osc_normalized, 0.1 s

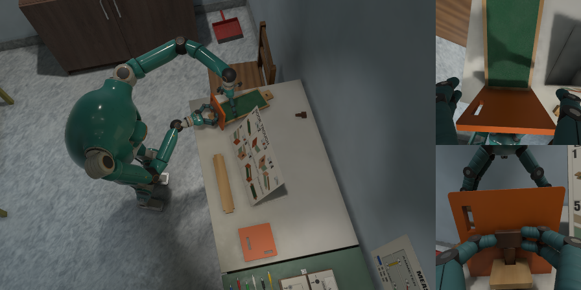R 509 232 89, 83 54 -13, 55 -84 0, 34, tips 0 -26 130, 12 26 130, -12 26 131. L 568 269 135, -7 -4 -100, 56 -83 -1, 126, tips 0 87 138, 12 -85 140, -12 -84 140. Base. Camera 743 -775 1827, -10 42 -90, 99 12 -6

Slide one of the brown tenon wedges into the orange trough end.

[0.000, 0.000, -0.037, 0.000, 0.000, 0.000, 0.69, 0.000, 0.000, 0.000, 0.000, 0.000, 0.000, 0.000, 0.000, 0.000, 0.000, 0.000, 0.000, 0.000, 0.000, 0.000, -1.00, 0.000, 0.000, 0.000, 0.000, 0.000, 0.000, 0.000, 0.000, 0.000, 0.000, 0.000, 0.000]
